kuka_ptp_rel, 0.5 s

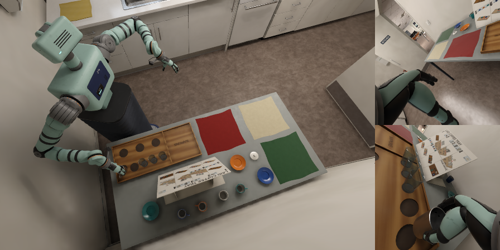R joints -43 38 11 134 37 -67 54, 207 -424 939, 0 0 -100, 92 -39 0, 44, tips 13 10 104, 18 67 105, 3 67 105. L joints 26 77 -28 133 74 -89 85, 396 287 1103, 0 0 -100, -100 0 0, 81, tips 13 10 103, 18 -89 104, 3 -89 105. Torso joints 396. Base. Camera 681 -514 2066, -8 39 -92, 98 17 -2

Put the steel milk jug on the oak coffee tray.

R: PTP_REL {A1 -2.38, A2 -5.94, A3 -3.02, A4 0.45, A5 -7.76, A6 1.71, A7 0.84}
R: GRIP(29.9)
